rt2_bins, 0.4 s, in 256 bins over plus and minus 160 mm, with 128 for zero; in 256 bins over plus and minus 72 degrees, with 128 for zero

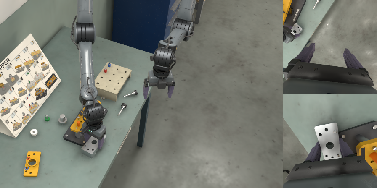R 525 -242 34, 0 0 -100, -61 -80 0, 58. L 490 29 293, 0 0 -100, 0 100 0, 94. Base. Camera 1592 -303 1461, -68 16 -72, 14 99 8

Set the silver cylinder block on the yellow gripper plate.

0 124 127 174 128 128 114 125 128 128 128 128 128 128 0 128 128 128
